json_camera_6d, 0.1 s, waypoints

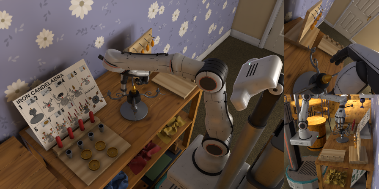R -44 -44 1368, -1 70 72, 70 -50 50, 117, tips 21 -1 177, 33 136 180, 8 139 178, -14 57 94, -30 56 85. Base. Camera 1154, 1 -69 -72
{"arm": {"position": [-0.044, -0.044, 1.368], "rotation": [-0.709, -0.511, 0.485, 0.705, -0.502, 0.501], "gripper": 0.117, "thumb": [0.021, -0.001, 0.177], "index": [0.033, 0.136, 0.180], "middle": [0.008, 0.139, 0.178], "ring": [-0.014, 0.057, 0.094], "little": [-0.030, 0.056, 0.085]}, "base": [0.000, 0.000, 0.000]}

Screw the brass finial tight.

{"arm": {"position": [-0.044, -0.043, 1.369], "rotation": [-0.709, -0.511, 0.486, 0.705, -0.500, 0.503], "gripper": 0.108, "thumb": [0.021, 0.005, 0.177], "index": [0.034, 0.135, 0.178], "middle": [0.009, 0.132, 0.178], "ring": [-0.014, 0.057, 0.094], "little": [-0.030, 0.056, 0.084]}, "base": [0.000, 0.000, 0.000]}
